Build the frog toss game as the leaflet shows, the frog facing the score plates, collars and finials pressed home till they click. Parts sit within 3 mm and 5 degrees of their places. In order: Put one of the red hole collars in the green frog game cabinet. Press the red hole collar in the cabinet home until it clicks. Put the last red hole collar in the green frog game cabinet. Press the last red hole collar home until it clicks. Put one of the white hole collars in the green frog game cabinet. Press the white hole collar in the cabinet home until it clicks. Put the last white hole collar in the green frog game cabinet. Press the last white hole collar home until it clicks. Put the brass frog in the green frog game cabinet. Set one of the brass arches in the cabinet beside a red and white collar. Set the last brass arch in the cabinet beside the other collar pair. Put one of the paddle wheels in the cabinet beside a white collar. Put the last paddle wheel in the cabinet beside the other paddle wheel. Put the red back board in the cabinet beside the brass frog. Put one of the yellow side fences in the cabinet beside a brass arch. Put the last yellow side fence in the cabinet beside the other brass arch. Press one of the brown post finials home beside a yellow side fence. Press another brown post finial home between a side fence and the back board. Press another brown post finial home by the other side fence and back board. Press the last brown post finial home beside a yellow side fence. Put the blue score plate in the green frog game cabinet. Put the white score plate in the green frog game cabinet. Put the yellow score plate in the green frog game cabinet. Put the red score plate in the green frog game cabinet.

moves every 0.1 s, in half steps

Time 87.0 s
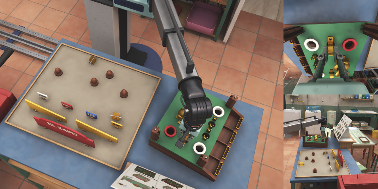C560 R555758353500600500414500551015e551703377

R500514500
R500514500
R500514500
R500510500
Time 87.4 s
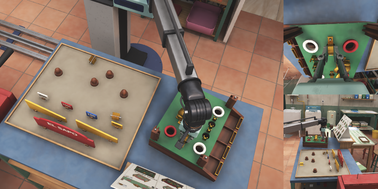C560 R555760353500600500414500551015e551705377

hold
R500506498500500500500
R500500500
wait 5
R500502500500500500515
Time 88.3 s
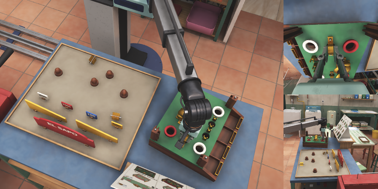C560 R555760353500600500414500551015e551705378

hold
hold
hold
R500488500
